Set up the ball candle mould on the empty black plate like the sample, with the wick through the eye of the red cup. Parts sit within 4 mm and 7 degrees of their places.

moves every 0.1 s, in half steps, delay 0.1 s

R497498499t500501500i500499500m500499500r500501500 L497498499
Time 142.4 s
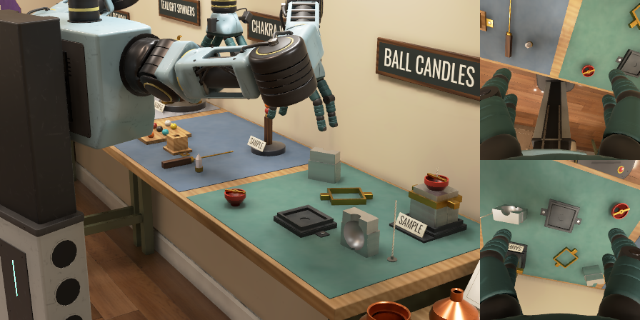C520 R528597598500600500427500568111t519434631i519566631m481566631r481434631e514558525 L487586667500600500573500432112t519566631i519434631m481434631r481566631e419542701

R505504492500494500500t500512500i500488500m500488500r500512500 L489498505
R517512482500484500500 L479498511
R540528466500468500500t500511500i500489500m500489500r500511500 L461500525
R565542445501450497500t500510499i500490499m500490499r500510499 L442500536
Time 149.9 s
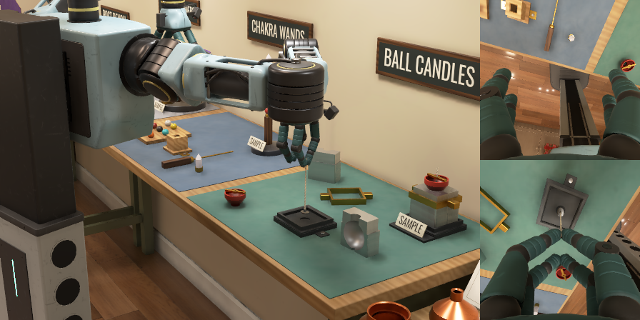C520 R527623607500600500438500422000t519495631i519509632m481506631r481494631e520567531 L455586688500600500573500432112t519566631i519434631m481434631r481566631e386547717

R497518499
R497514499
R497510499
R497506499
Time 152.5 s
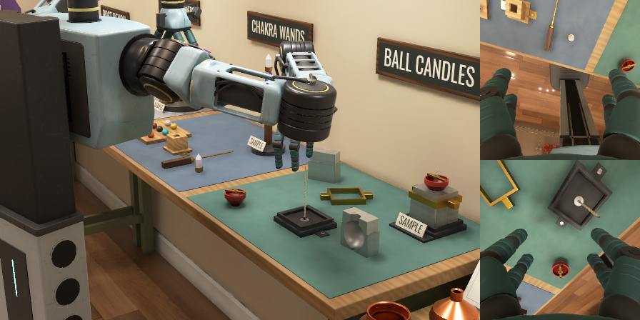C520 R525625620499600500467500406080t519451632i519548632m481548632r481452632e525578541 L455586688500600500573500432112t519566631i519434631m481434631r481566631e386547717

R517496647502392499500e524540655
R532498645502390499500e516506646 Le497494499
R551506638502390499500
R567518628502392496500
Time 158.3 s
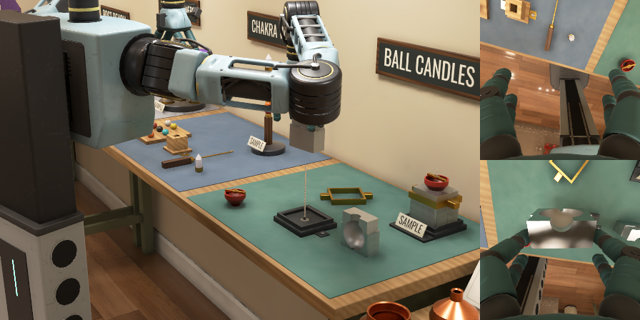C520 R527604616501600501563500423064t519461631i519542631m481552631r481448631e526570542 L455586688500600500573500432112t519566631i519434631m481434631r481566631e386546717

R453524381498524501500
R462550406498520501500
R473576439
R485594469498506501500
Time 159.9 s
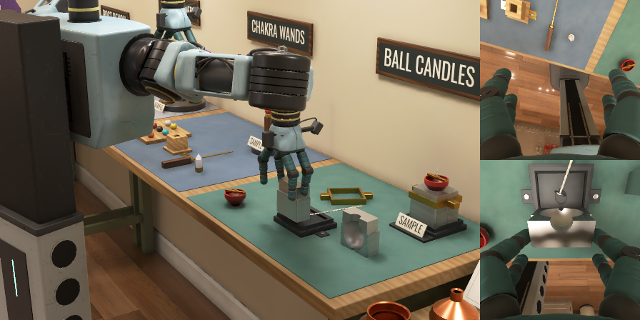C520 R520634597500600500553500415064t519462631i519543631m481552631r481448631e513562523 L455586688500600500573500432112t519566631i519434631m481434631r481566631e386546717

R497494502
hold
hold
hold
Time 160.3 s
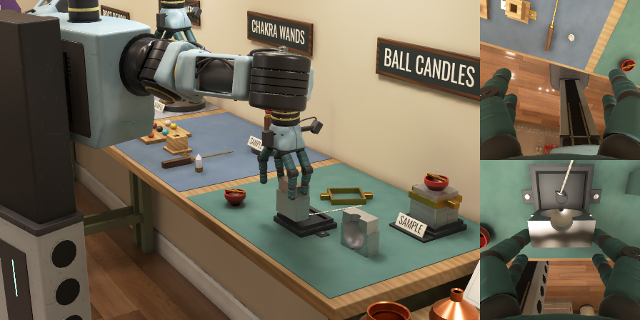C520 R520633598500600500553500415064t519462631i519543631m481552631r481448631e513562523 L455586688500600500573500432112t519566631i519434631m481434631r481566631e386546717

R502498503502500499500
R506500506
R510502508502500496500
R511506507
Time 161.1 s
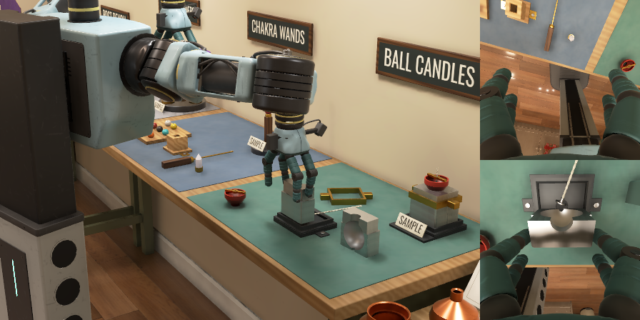C520 R522636599501600501553500415064t519462631i519543631m481552631r481448631e514563524 L455586688500600500573500432112t519566631i519434631m481434631r481566631e386546717

R497510499
R497510499
hold
R498502501
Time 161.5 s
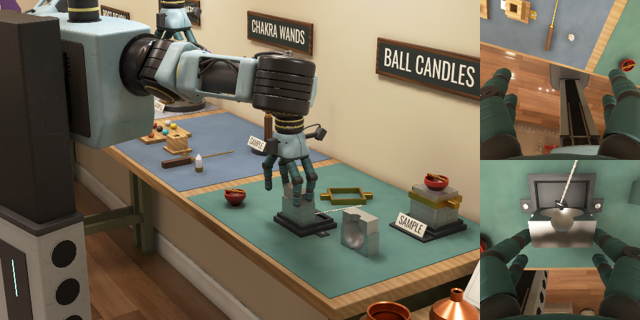C520 R522638599501600501553500415064t519462631i519543631m481552631r481448631e515564525 L455586688500600500573500432112t519566631i519434631m481434631r481566631e386546717

hold
hold
Rt500490500i500508500
Rt500478498i500511499
Rt500472496i500513499
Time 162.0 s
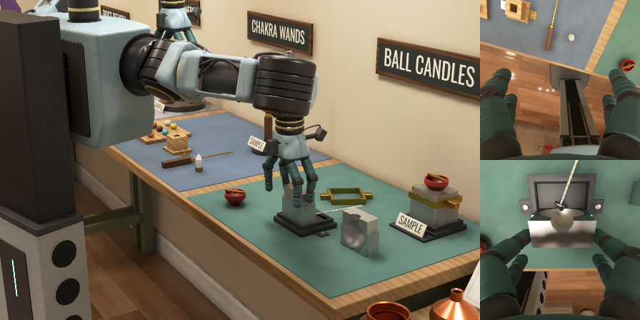C520 R522638599502600501553500415066t519461631i519544631m481552631r481448631e515564525 L455586688500600500573500432112t519566631i519434631m481434631r481566631e386546717

R497500499t500484498i500509499
Rt500501501i500502500
Rt500510502i500498500
Ri500497501
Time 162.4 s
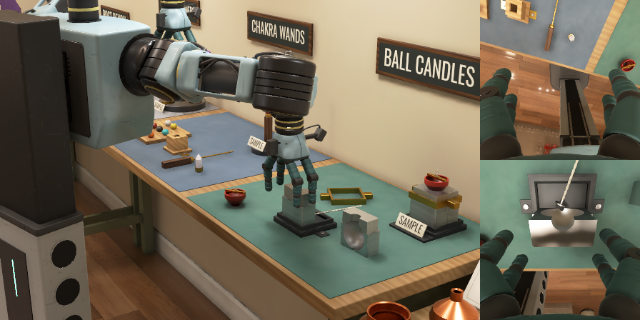C520 R522639599502600501553500415100t519439629i519555631m481552631r481448631e515564525 L455586688500600500573500432112t519566631i519434631m481434631r481566631e386546717

Rt500505501
hold
Ri500499500
Rt500501500
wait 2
R497484499
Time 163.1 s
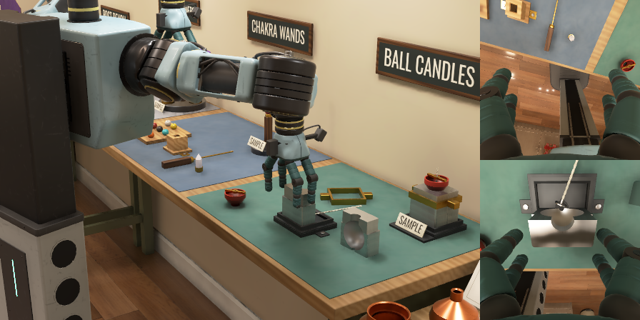C520 R522639599502600501553500415087t519448631i519552631m481552631r481448631e515564525 L455586688500600500573500432112t519566631i519434631m481434631r481566631e386546717

R497468499
R504442495
R514424491
R537414477500498500500
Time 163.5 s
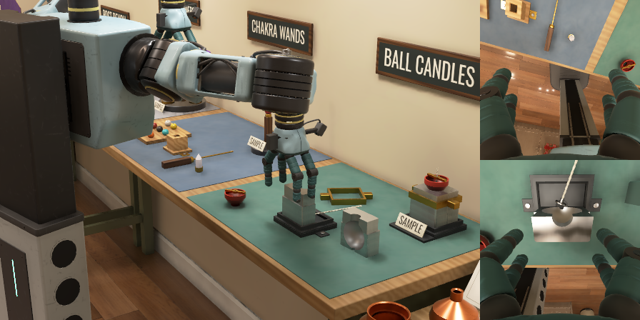C520 R522634599502600501553500415086t519449631i519552631m481552631r481448631e514562524 L455586688500600500573500432112t519566631i519434631m481434631r481566631e386546717

R562420463
R587446447499496503500
R603478438498494501500e482494486
R611514432498494501500
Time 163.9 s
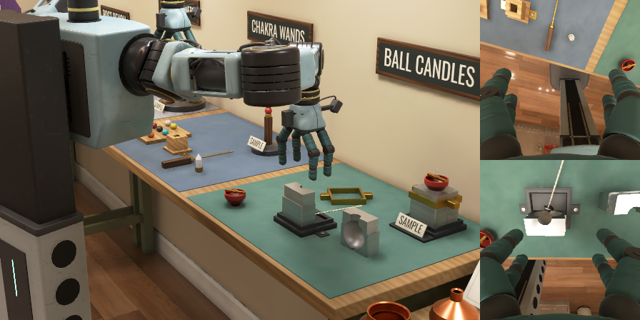C520 R532621594501600501554500416087t519449631i519552631m481552631r481448631e509558520 L455586688500600500573500432112t519566631i519434631m481434631r481566631e386546717

R613540431497494499500
R604556437497494499500
R590562444
R566552458499496498500
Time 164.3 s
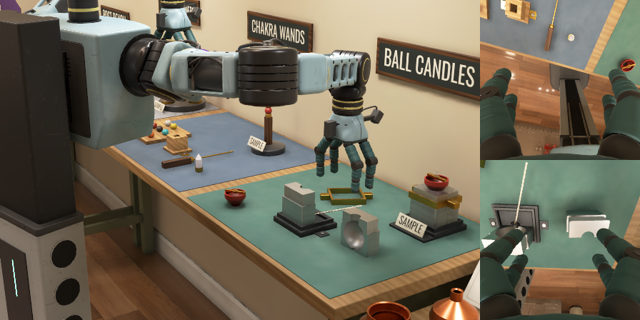C520 R551626583499600501557501418087t519449631i519552631m481552631r481448631e508559520 L455586688500600500573500432112t519566631i519434631m481434631r481566631e386546717

R541538474
R518522487
hold
hold
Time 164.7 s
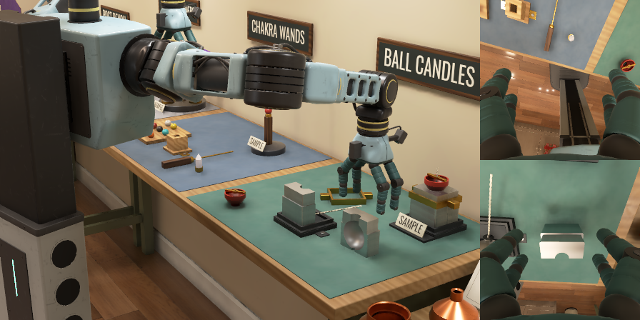C520 R561634577499600500558501419087t519449631i519552631m481552631r481448631e511560521 L455586688500600500573500432112t519566631i519434631m481434631r481566631e386546717

hold
R486492509
R472484515
R448474530500502500500
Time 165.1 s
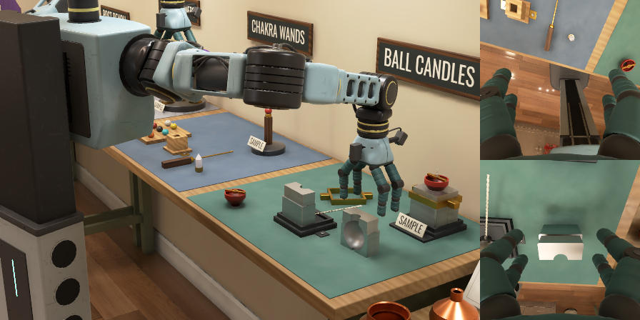C520 R560634577500600500558500419087t519449631i519552631m481552631r481448631e510560521 L455586688500600500573500432112t519566631i519434631m481434631r481566631e386546717

R425466542500504500500
R405468552500506500500
R394476560500506500500
R390488562500506500500
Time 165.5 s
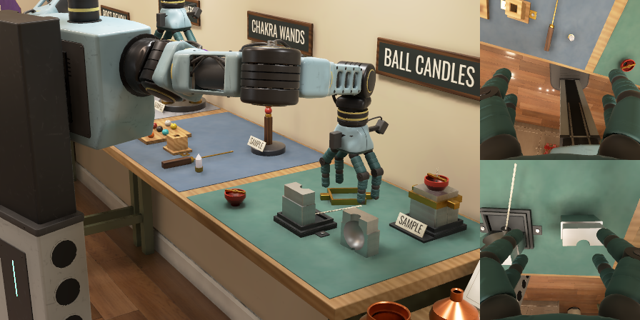C520 R549629584500600500557500418087t519449631i519552631m481552631r481448631e509558520 L455586688500600500573500432112t519566631i519434631m481434631r481566631e386546717

R390500562
R398510555499504503500
R412516548499504503500
R435516536501504502500
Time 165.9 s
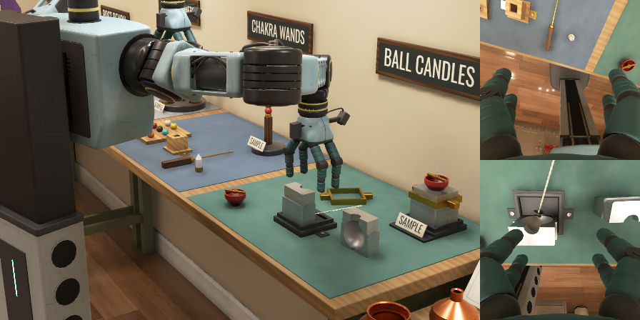C520 R531628594501600499554499416087t519449631i519552631m481552631r481448631e510559521 L455586688500600500573500432112t519566631i519434631m481434631r481566631e386546717

R460512523
R479506511
R490502504
hold
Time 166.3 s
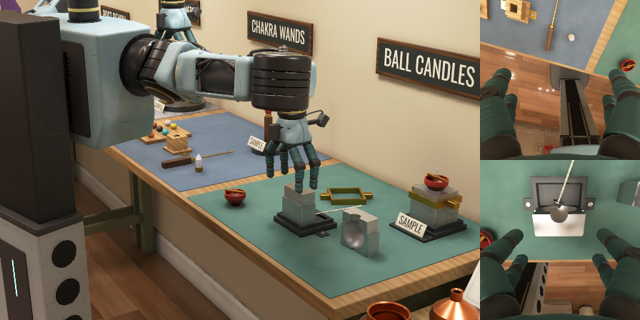C520 R523630599501600500553499415087t519449631i519552631m481552631r481448631e514562524 L455586688500600500573500432112t519566631i519434631m481434631r481566631e386546717

hold
hold
R497506499
R499512498
R499522498
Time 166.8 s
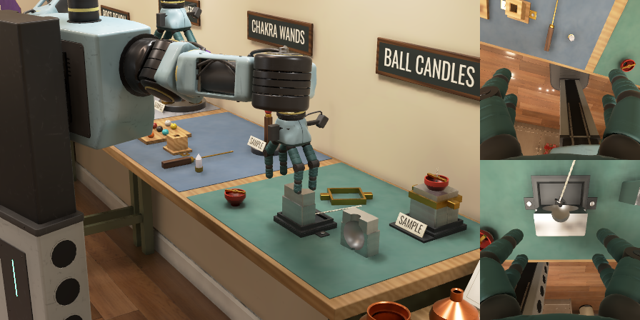C520 R523632599500600500553500415087t519449631i519552631m481552631r481448631e514562524 L455586688500600500573500432112t519566631i519434631m481434631r481566631e386546717

R499530498
R497532499498500501500
R497530499
R497522499
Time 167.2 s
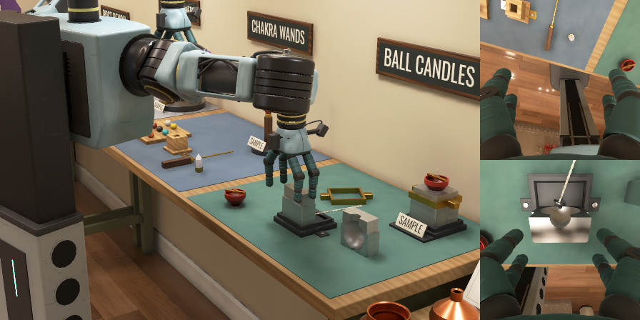C520 R523637599500600499553500415087t519449631i519552631m481552631r481448631e515564525 L455586688500600500573500432112t519566631i519434631m481434631r481566631e386546717

R497516499
R497508499
hold
hold
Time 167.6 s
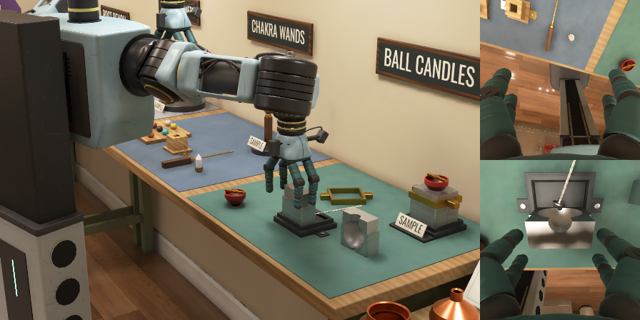C520 R523639599500600499553499415087t519449631i519552631m481552631r481448631e515564525 L455586688500600500573500432112t519566631i519434631m481434631r481566631e386546717

hold
Rt500513500i500489500
hold
Ri500489500
Ri500493500
Rt500505500i500494500
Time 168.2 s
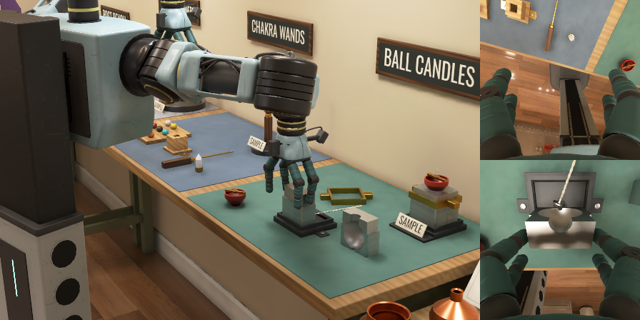C520 R523639599500600499553500415066t519460631i519542631m481552631r481448631e515564525 L455586688500600500573500432112t519566631i519434631m481434631r481566631e386546717

Rt500507500i500490499
Rt500508499i500488499
Rt500510499i500486499
Rt500510499i500484499
Rt500511499
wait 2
R497494499
R497490499
R497482499
R496478500
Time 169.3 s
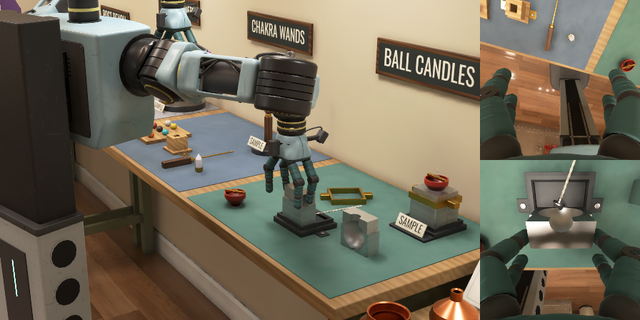C520 R523639599499600499553499415065t519461631i519542631m481552631r481448631e515564525 L455586688500600500573500432112t519566631i519434631m481434631r481566631e386546717

R492474503
R486472509
R477474524
R468480539
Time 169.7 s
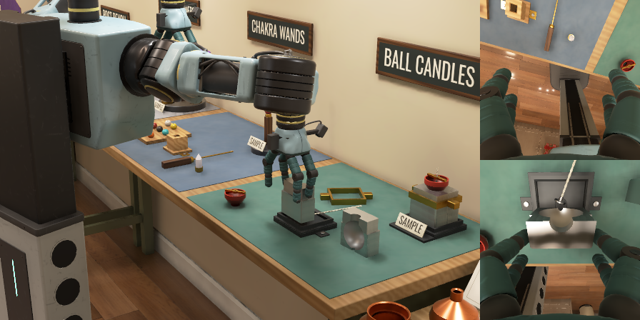C520 R522635599500600499553500415065t519461631i519542631m481552631r481448631e515563525 L455586688500600500573500432112t519566631i519434631m481434631r481566631e386546717

R460488561
R455494575
R456500587e554564589
R460504591
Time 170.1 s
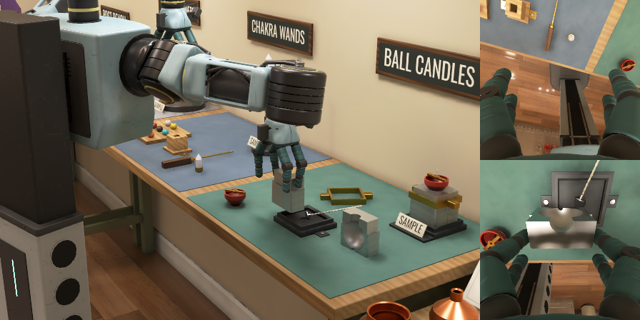C520 R515633610499600499553499415065t519461631i519542631m481552631r481448631e523574537 L455586688500600500573500432112t519566631i519434631m481434631r481566631e386546717

R468510581
R475516570
R482524547
R489528528
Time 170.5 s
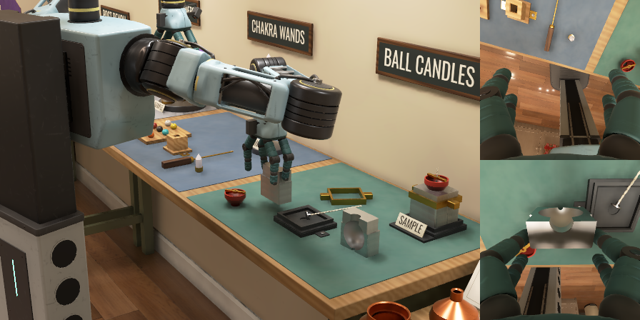C520 R511635623499600499553499415065t519461631i519542631m481552631r481448631e528580549 L455586688500600500573500432112t519566631i519434631m481434631r481566631e386546717

R493526511
R495522503
R497516499
R497512499
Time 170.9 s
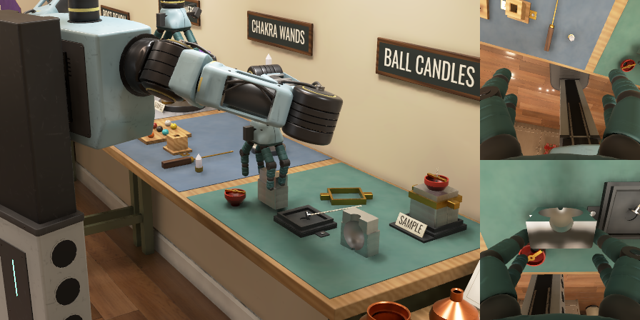C520 R509640626499600499553499415065t519461631i519542631m481552631r481448631e529584553 L455586688500600500573500432112t519566631i519434631m481434631r481566631e386546717

hold
hold
R499498498
hold
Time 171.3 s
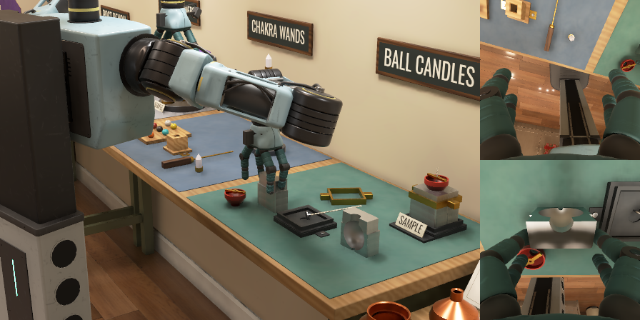C520 R509642627499600499553500415065t519461631i519542631m481552631r481448631e528584553 L455586688500600500573500432112t519566631i519434631m481434631r481566631e386546717

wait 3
R499498498
R499500498
hold
hold
Rt500483500i500510500
Rt500476497i500513499
Rt500472495i500516498
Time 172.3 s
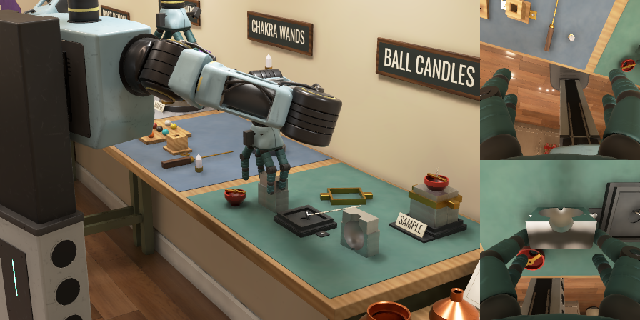C520 R510642626500600499553499415066t519460631i519543631m481552631r481448631e528584552 L455586688500600500573500432112t519566631i519434631m481434631r481566631e386546717

R497500499t500490498i500511499
Rt500505501i500501500
Rt500512503i500497501
Ri500495501
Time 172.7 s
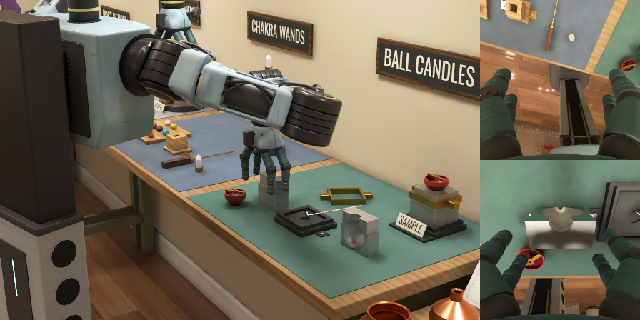C520 R510642626500600499553500415098t519441629i519556630m481552631r481448631e528584552 L455586688500600500573500432112t519566631i519434631m481434631r481566631e386546717

Rt500505501
hold
hold
R499490498
R499480498
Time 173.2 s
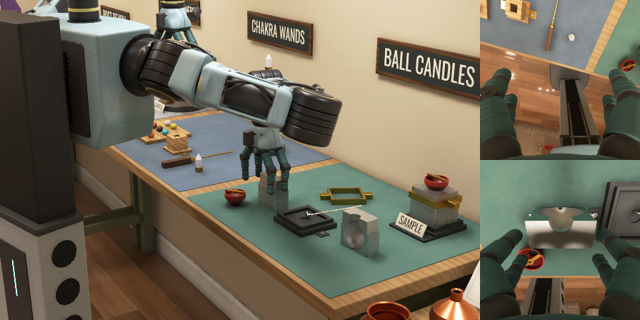C520 R509642626500600499553500415088t519448631i519552631m481552631r481448631e528584552 L455586688500600500573500432112t519566631i519434631m481434631r481566631e386546717

R507464496499502503500
R519452493497504507500
R548454482492512514500
R577464473488518522500
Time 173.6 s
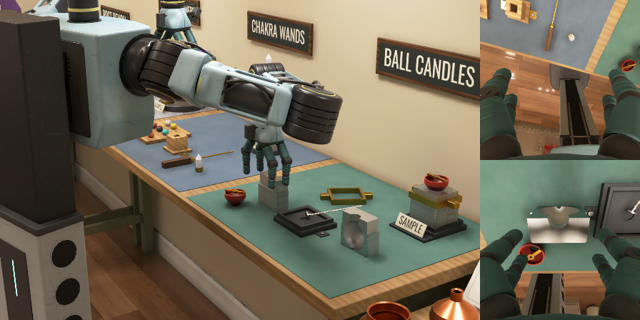C520 R511637626498600499552500415088t519448631i519552631m481552631r481448631e529582552 L455586688500600500573500432112t519566631i519434631m481434631r481566631e386546717

R606480462484524531500
R625492454483526537500
R632508450484528538500
R632522450484528538500
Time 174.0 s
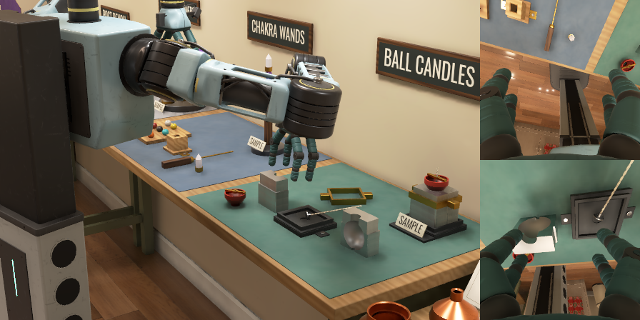C520 R530633619478597491539501408087t519448631i519552631m481552631r481448631e528579549 L455586688500600500573500432112t519566631i519434631m481434631r481566631e386546717

R624538453487526536500
R608546458490524532500
R577542468492518521500
R548532479494510513500
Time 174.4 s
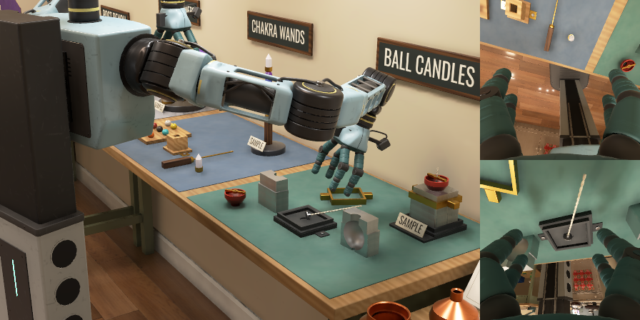C520 R550639611454588490524501403087t519448631i519552631m481552631r481448631e530583556 L455586688500600500573500432112t519566631i519434631m481434631r481566631e386546717

R521518489496504505500
hold
R497502499
hold
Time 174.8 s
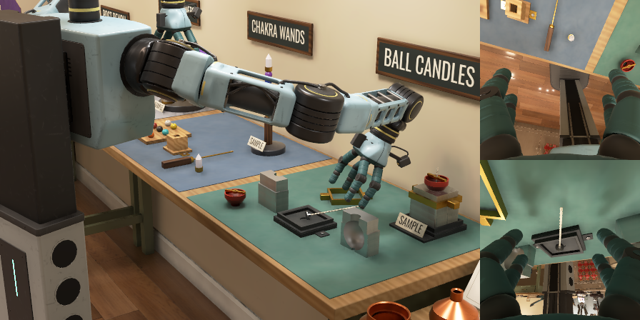C520 R555642609450586490521500402087t519448631i519552631m481552631r481448631e530584559 L455586688500600500573500432112t519566631i519434631m481434631r481566631e386546717

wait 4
R496498500
hold
hold
hold
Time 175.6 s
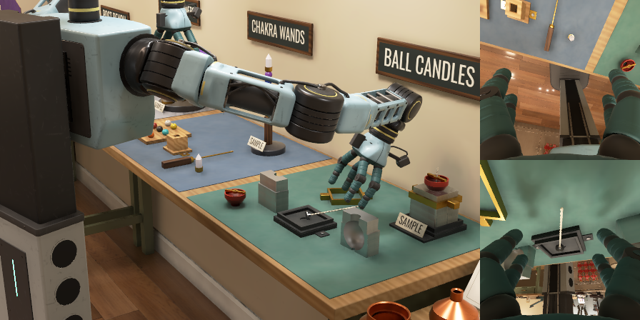C520 R554642610450586489521500402087t519448631i519552631m481552631r481448631e530584559 L455586688500600500573500432112t519566631i519434631m481434631r481566631e386546717

R496500498500502500500t500507500i500494500m500495500r500506500
R493502497501504497500t500513500i500488500m500489500r500512500
R491508496t500513500m500488500r500512500
R488512496502504499500t500512500i500489500m500489500r500512500
R485518495500504500500t500512500i500488500m500489500r500512500
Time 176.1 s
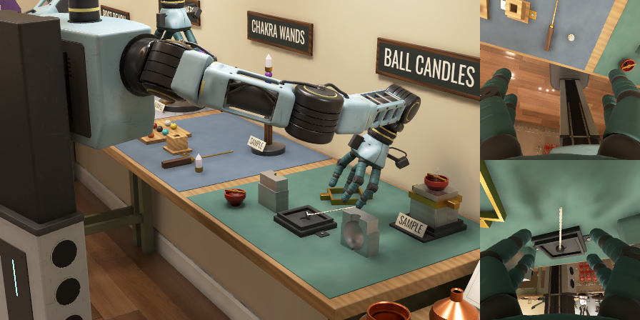C520 R553644609451587491519500402063t519462631i519541631m481541631r481460631e530584557 L455586688500600500573500432112t519566631i519434631m481434631r481566631e386546717

R485520495t500512500i500488500m500488500r500512500
R485522495t500512500i500488500m500488500r500512500
R485520498t500512500i500488500m500488500r500512500
R487516499t500511500i500488500m500488500r500512500
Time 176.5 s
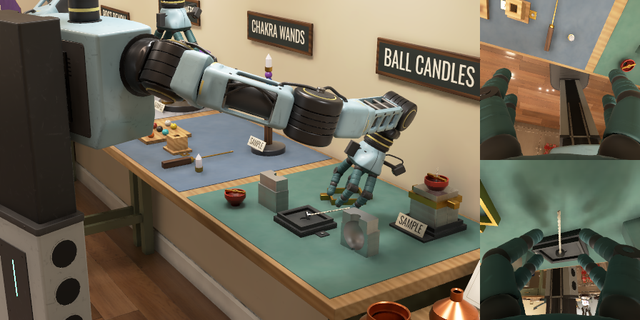C520 R552647609451587491518500402038t519474631i519529631m481530631r481471631e529585556 L455586688500600500573500432112t519566631i519434631m481434631r481566631e386546717

R489512497t500505500i500489500m500488500r500507500
Rt500504500i500494500m500494500r500506500
Rt500501500i500498499m500498499r500502499
Rt500504499i500495498m500496498r500506498
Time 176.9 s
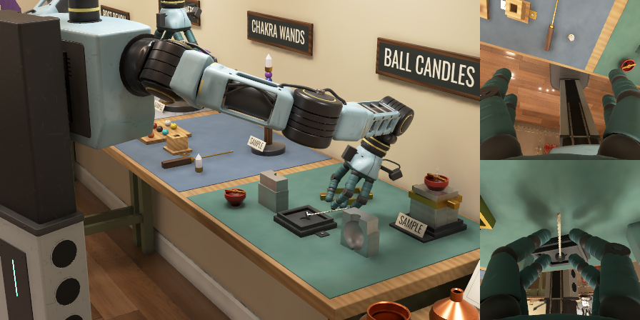C520 R550649608451587491518500402019t519483631i519518631m481519631r481481631e529586555 L455586688500600500573500432112t519566631i519434631m481434631r481566631e386546717

Rt499500500i500499500m500499500r500501500
Rt500503499i500495499m500494499r500505499
Rt500503501i500497501m500497501r500503501
Ri500496501m500496501r500504501
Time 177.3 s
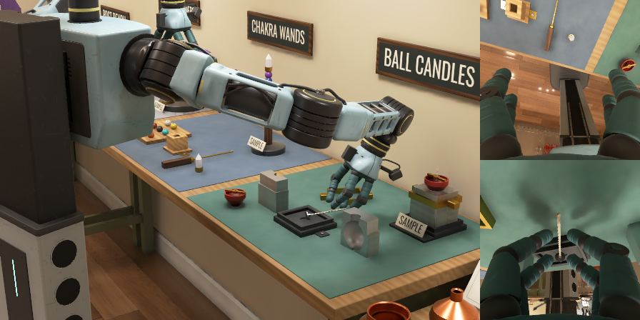C520 R550649608451587491518500402014t518485630i519515630m481516630r481484630e529586555 L455586688500600500573500432112t519566631i519434631m481434631r481566631e386546717

Rt500504501i500497501m500496501r500503501
Rt500505500i500495500m500495500r500504500
Rt500506500i500494500m500494500r500505500
Rt500506500i500494500m500494500r500505500
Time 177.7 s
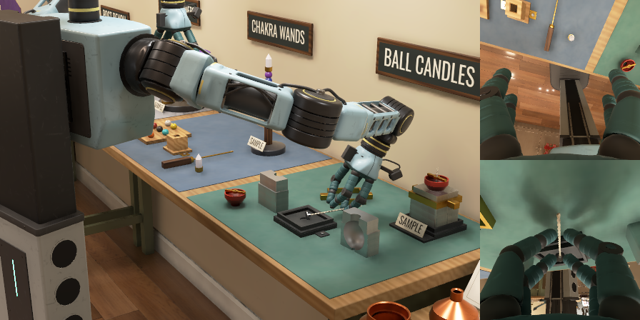C520 R550649608451587491518500402003t518491631i519510631m481510631r481489631e529586555 L455586688500600500573500432112t519566631i519434631m481434631r481566631e386546717

Rt500505500i500495500m500495500r500505500
Rt500501500i500500499m500496500r500505500
Rt500504498i500494497m500496498r500504498
Ri500493496m500496497
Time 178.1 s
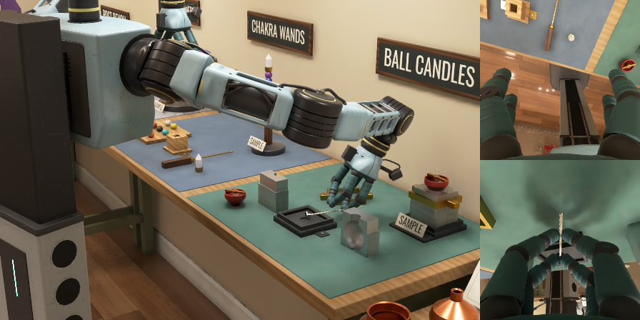C520 R550649608451587491518500402000t518493632i519509632m481507632r481493632e529586555 L455586688500600500573500432112t519566631i519434631m481434631r481566631e386546717

Rt500505498i500491497m500494497r500505497
Ri500492498r500505498
Rt500505498
R496484500501500494500
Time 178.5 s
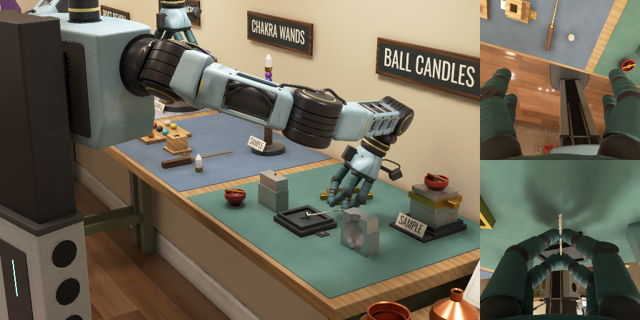C520 R550649608451587491518500402000t518493632i519508632m481506631r481493631e529586555 L455586688500600500573500432112t519566631i519434631m481434631r481566631e386546717

R496468500503502489500
R494442502504508476500
R493424500506514465500
R489416502506518454500
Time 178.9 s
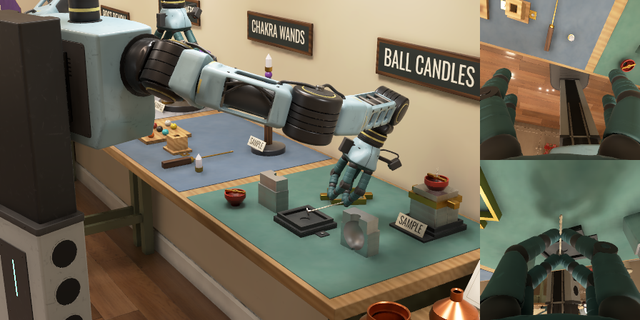C520 R550642609461592495514500401000t518493632i519508632m481506631r481493631e528581549 L455586688500600500573500432112t519566631i519434631m481434631r481566631e386546717

R488422500506520446500
R487446501503522441500
R488468503502522440500
R488488503499522439500
